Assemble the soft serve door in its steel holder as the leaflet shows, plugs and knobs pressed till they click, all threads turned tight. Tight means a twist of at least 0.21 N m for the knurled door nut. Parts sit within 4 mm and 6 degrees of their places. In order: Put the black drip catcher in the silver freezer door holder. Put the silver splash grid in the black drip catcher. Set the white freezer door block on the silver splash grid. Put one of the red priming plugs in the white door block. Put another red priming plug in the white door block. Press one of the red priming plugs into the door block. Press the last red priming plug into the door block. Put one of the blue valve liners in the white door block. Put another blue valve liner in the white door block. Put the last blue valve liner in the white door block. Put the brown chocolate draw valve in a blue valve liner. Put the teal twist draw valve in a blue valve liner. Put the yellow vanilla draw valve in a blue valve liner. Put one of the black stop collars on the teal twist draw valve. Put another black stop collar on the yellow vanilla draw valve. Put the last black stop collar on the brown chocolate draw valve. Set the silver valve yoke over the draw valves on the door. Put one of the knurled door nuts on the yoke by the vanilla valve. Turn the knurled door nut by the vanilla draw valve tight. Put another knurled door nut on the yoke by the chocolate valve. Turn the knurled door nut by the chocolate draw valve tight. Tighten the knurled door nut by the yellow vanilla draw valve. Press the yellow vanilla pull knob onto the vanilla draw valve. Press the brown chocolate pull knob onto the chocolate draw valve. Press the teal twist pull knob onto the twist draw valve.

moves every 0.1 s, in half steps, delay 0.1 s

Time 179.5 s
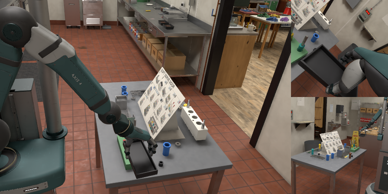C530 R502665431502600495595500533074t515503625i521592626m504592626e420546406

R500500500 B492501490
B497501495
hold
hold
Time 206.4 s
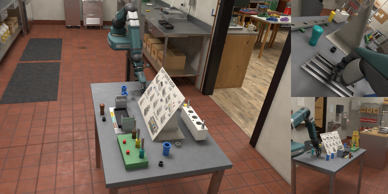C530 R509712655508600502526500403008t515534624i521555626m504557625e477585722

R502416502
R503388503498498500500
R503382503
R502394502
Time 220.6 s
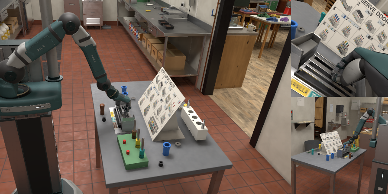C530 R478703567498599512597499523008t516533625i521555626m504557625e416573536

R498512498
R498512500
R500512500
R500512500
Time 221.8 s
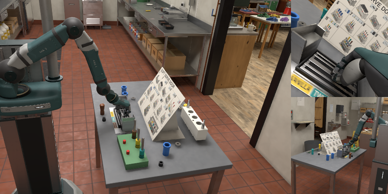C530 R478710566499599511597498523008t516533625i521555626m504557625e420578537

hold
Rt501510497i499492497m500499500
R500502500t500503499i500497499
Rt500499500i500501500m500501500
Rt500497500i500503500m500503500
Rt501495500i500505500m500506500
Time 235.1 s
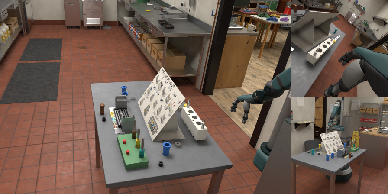C530 R624660504490600499477499597084t515497625i521596625m504597625e659544422

B510500516
B515500523
R500502500 B520500530
B523500538
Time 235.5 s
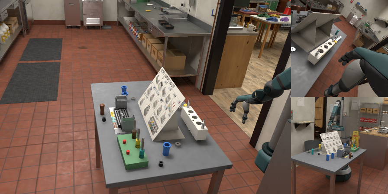C530 R623660504491600498473499596084t515497625i521596625m504597625e662544423

B527501545
B531501551
R500502500 B535502556
B538502561
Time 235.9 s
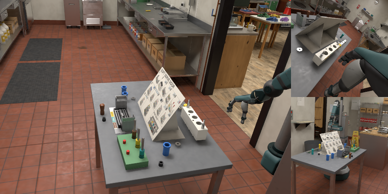C530 R620660503491600497462499592084t515497625i521596625m504597625e668544427

B542502566
B544503570
R500502500 B547503576
B549504578
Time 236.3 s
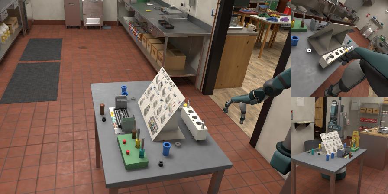C530 R616660500492600495445499584084t515497625i521596625m504597625e677544436

B551504581
B553504583
B554504584
B555505586
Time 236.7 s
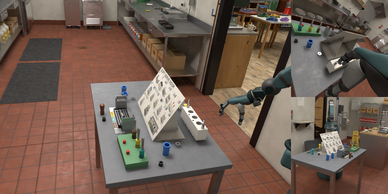C530 R611660496493600494427499568084t515497625i521596625m504597625e686544448

R499502497 B555505587
B555505585
B556505585
B556505585
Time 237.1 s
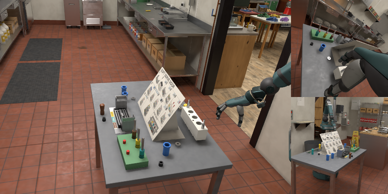C530 R608660490495600492412499547084t515497625i521596625m504597625e693544463

B554505583
B552505581
R499502499 B551504578
B549504574
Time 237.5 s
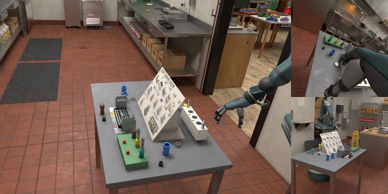C530 R606660484497600491403499524084t515497625i521596625m504597625e695544479

B547504572
B545504569
B542503563
R500502500 B538503558
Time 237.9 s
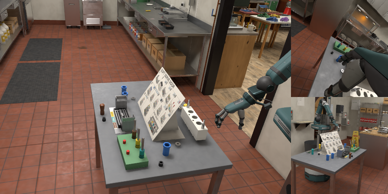C530 R605660479499600490400499502084t515497625i521596625m504597625e694544494

B535503554
B531502548
R500502500 B528502541
B524502535
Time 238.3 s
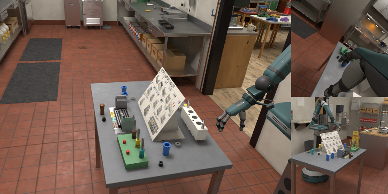C530 R606661475501600490401499485084t515497625i521596625m504597625e690544504

B520501528
B515501521
B511501516
R500502500 B506501511
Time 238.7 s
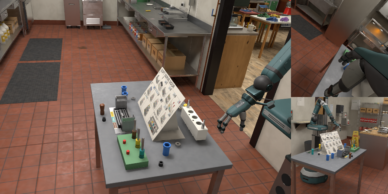C530 R606661474501600490403499476084t515497625i521596625m504597625e688544510

B503501505
B507501503
B517501503
B530501500
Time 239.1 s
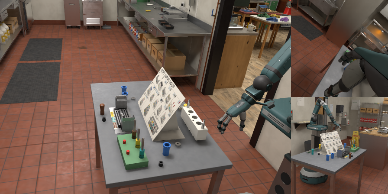C530 R606661474502600491403499474084t515497625i521596625m504597625e687544512

B541501495
B550500493
B557500493
B563499494
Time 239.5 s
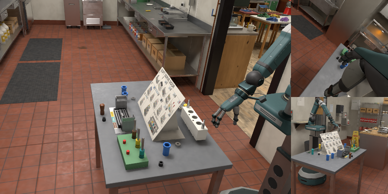C530 R601661488502600491404499473084t515497625i521596625m504597625e682544527

B566499495
B567499496
B566499497
B563499498
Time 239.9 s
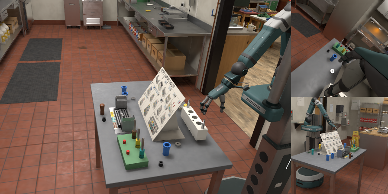C530 R593661514502600491404499473084t515497625i521596625m504597625e673544553

B557499499
B549499499
B539499499
B529499500
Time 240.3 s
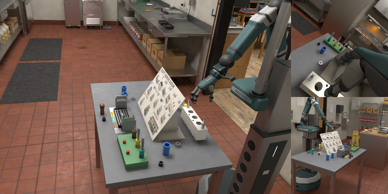C530 R585661538502600490404499473084t515497625i521596625m504597625e666544576

B517499501
hold
hold
hold
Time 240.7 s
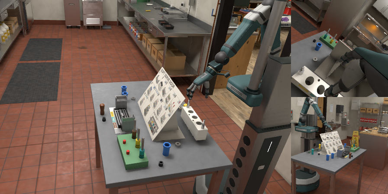C530 R582661546502600490404499474084t515497625i521596625m504597625e663544584

hold
hold
hold
hold
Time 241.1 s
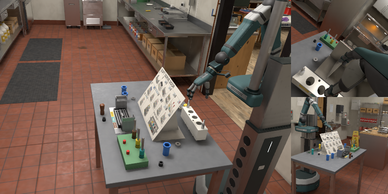C530 R583661545502600491404499473084t515497625i521596625m504597625e663544584

hold
hold
R501518504 B500500500
R501538506500502500500
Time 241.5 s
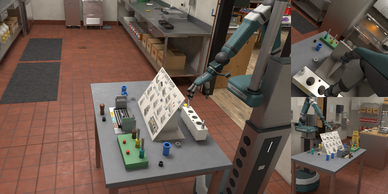C530 R583661545502600491404499473084t515497625i521596625m504597625e663544584

R500568512500504500500
R501590518500504500500
R501594518500504500500
R500582514498504500500
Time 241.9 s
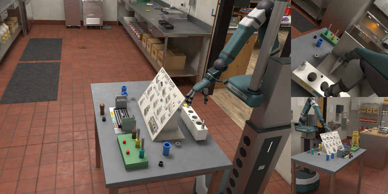C530 R583673547502600491403499475084t515497625i521596625m504597625e654548581

R502558510
R501536506
R500518502500500500500
hold
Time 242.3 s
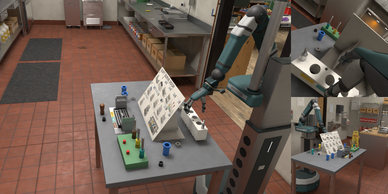C530 R583686549502599490403499477084t515497625i521596625m504597625e644555578

hold
hold
R503518504
R503536504t500503500i500495500m500494501
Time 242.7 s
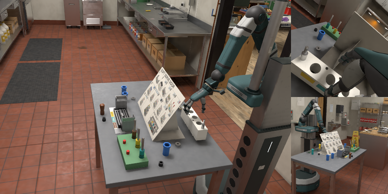C530 R583687549502599490403499477084t515497625i521596625m504597625e643555577

R503550504
R500552502t500503500i500495500m500495500
R500544502t500503500i500497500m500497500
R500530502
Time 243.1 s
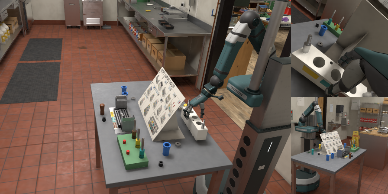C530 R583697550502600490403499477075t515501625i521591625m504591625e636561575

R500516502t500503500
Ri500497500m500498500
Rt500511500i500491500m500495499
Rt500503500i500497500m500498500
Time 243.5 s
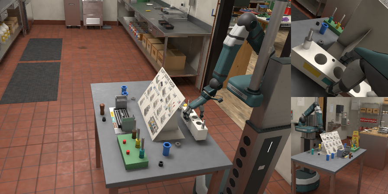C530 R583700550502600490403499477069t516504625i521588625m504588625e633564574

Rt500516499i500489499m500493499
Rt500502499i500495500m500495500
Rt500496499i500495500m500495500
Ri500501500m500499500
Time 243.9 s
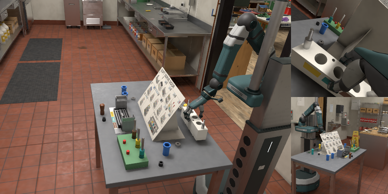C530 R583700550502600490403499477056t515511624i521581625m504582625e633564574

R502502500500500500500t501519498i500490499m500496499
Rt502536493i499479496m500490498
Rt503545487i499471493m501486497
Rm501485497
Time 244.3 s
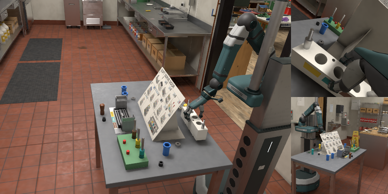C530 R583700550502600490403499477052t515514624i521580625m504580625e633564574

Rt504544486i499469492m501483496
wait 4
R500482500
R498462502
R495436509498502502500
